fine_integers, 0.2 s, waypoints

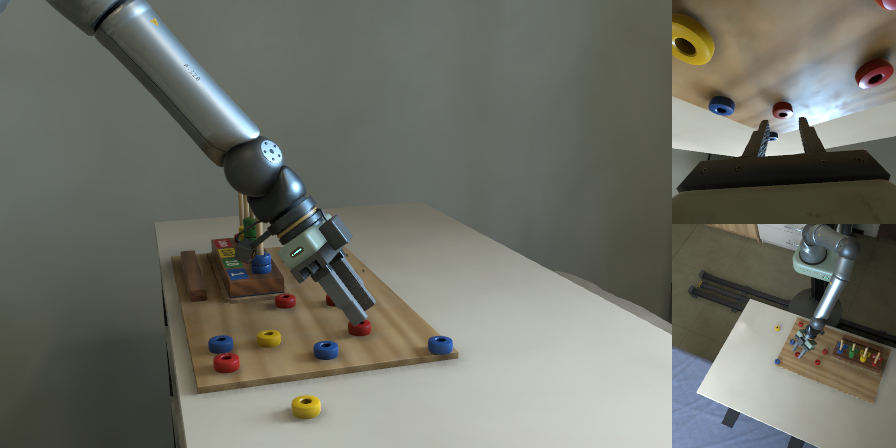R 616 138 44, 52 -30 -80, 50 86 0, 42. Base. Camera 352 -701 371, 26 93 -24, 96 -27 -2
61649,13755,4365,6552,24208,-2181,4163,0,0,0

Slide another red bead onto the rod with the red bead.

61457,13810,2765,6548,24207,-2181,3563,-2,-6,-1
